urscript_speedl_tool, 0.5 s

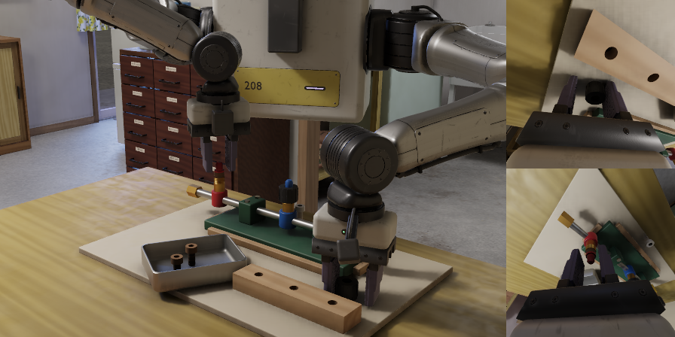R -56 305 1032, 0 100 0, 97 0 22, 26. L 127 393 759, 0 100 0, -92 0 40, 42. Base. Camera 417, 0 29 96, 100 0 0

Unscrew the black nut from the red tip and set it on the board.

speedl(in_tool([0.000, 0.000, -0.006, 0.00, 0.00, 0.00]), a=5) # right
rq_move(229) # right
speedl(in_tool([0.000, 0.000, 0.001, 0.00, 0.00, 0.00]), a=5) # left
rq_move(140) # left
set_base([0.000, 0.000, 0.000])
